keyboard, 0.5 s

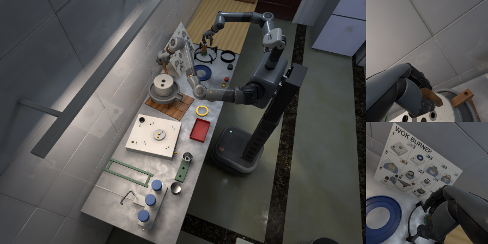R 210 1220 1546, 13 99 -9, -80 15 58, 35, tips 17 21 123, 26 73 125, 6 73 125, -13 40 67. L -138 1119 1206, 1 100 0, 99 -1 -14, 20, tips 17 -27 123, 25 -64 125, 6 -64 124, -14 -43 56. Base. Camera 2293, 0 85 53, 100 0 0

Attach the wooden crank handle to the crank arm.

L> d4 f43 w67 q3 x15
